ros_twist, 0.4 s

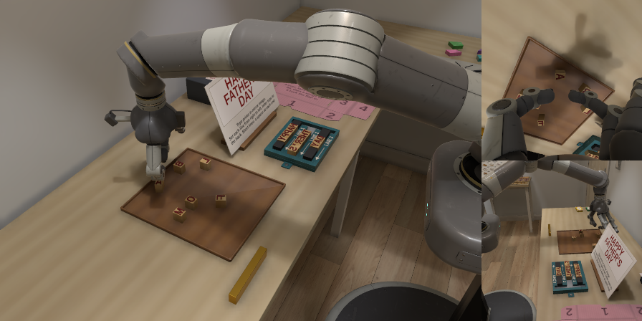R 734 82 79, 2 -5 -100, 35 -94 6, 23, tips 0 -24 157, 30 125 157, 0 22 161, -30 125 157. Camera 294 713 697, 28 -73 -63, -93 -36 0

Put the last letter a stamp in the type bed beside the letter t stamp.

twist: {linear: {x: 0.028, y: 0.008, z: -0.094}, angular: {x: 0.00, y: 0.00, z: -0.02}}
gripper: {position: 0.023}
thumb: {thumb_x: 0.000, thumb_y: 0.000, thumb_z: 0.000}
index: {index_x: 0.000, index_y: 0.000, index_z: 0.000}
middle: {middle_x: 0.000, middle_y: 0.000, middle_z: 0.000}
ring: {ring_x: 0.000, ring_y: 0.000, ring_z: 0.000}
